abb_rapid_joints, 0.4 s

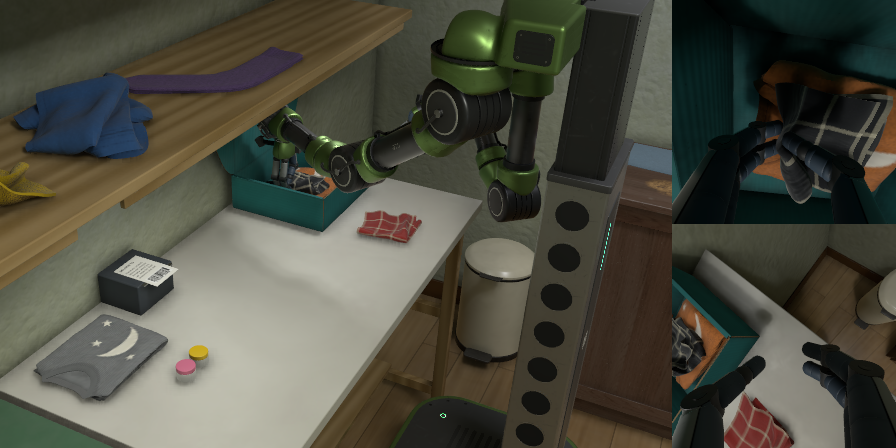R joints 46 -9 136 54 -97 107, 411 -385 128, 40 -7 -91, -69 -68 -25, 40, tips 0 -29 145, 12 28 147, -12 28 147. L joints -27 46 50 35 -76 118, 654 -144 60, 0 0 -100, 5 -100 0, 0, tips 0 7 142, 12 -9 146, -12 -8 145. Torso joints 557. Base. Camera -304 1533 1040, 38 -78 -49, -89 -45 3
T_ROB_R: MoveAbsJ [45.9,-9.4,135.7,54.4,-97.2,106.7], vmax, fine, tool0;
T_ROB_R: g_MoveTo 39.6;
T_ROB_R: Set_thumb [0.0,-28.9,145.3];
T_ROB_R: Set_index [11.5,28.0,146.7];
T_ROB_R: Set_middle [-11.5,27.7,146.9];
T_ROB_L: MoveAbsJ [-27.3,45.8,50.4,34.9,-76.3,117.5], vmax, fine, tool0;
T_ROB_L: g_MoveTo 0.0;
T_ROB_L: Set_thumb [0.0,6.7,141.9];
T_ROB_L: Set_index [11.5,-8.7,145.8];
T_ROB_L: Set_middle [-11.5,-8.2,145.1];
Set_torso [556.9];
Set_base [0.0,0.0,0.0];

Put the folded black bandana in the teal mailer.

T_ROB_R: g_MoveTo 39.8;
T_ROB_R: Set_thumb [0.0,-28.2,145.3];
T_ROB_R: Set_index [11.5,28.2,146.7];
T_ROB_R: Set_middle [-11.5,26.9,146.8];
T_ROB_L: MoveAbsJ [-27.2,46.0,48.8,35.1,-75.3,116.7], vmax, fine, tool0;
T_ROB_L: Set_thumb [0.0,-3.3,137.9];
T_ROB_L: Set_index [11.5,2.3,140.8];
T_ROB_L: Set_middle [-11.5,1.9,141.1];
Set_base [-0.1,-0.1,0.0];
